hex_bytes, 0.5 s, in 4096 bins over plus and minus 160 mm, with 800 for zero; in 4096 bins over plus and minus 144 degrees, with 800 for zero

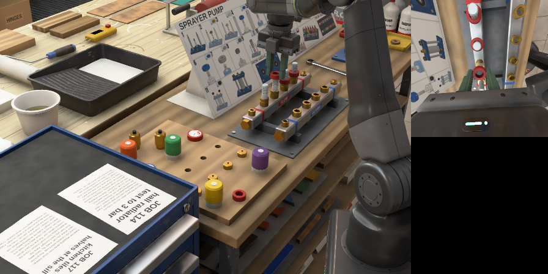R 206 701 1488, 0 100 0, 82 0 -58, 30. Base. Camera 846, 0 53 85, 100 0 0

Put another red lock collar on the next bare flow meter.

8018019CB800800800D13800800800
